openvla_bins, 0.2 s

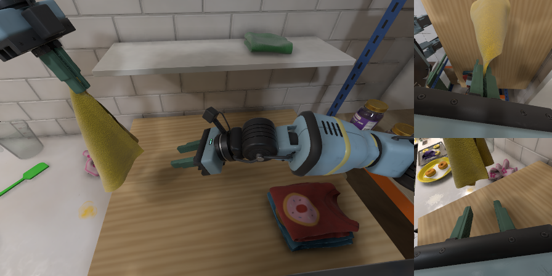R -71 48 472, -86 21 47, 21 -69 69, 40. L -238 -99 338, 33 70 63, 17 -70 69, 3. Base. Head -6 45. Camera 1393, 0 -71 -70

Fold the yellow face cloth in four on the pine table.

128 128 128 128 128 128 93 128 128 128 128 128 128 0 128 128 128 128 128
